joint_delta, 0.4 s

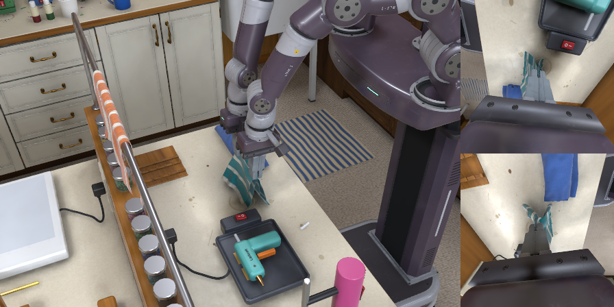R joints -19 51 7 103 9 14 -82, 460 -46 920, 8 7 -99, -100 -4 -9, 4. L joints -20 30 51 71 -2 24 -67, 456 50 919, 7 -2 -100, 100 4 7, 4. Torso joints 809. Base. Camera 823 925 1780, -25 -72 -64, -93 36 -4

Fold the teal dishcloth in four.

R510446490529458505546502 L491452486518475512518496 B500500500
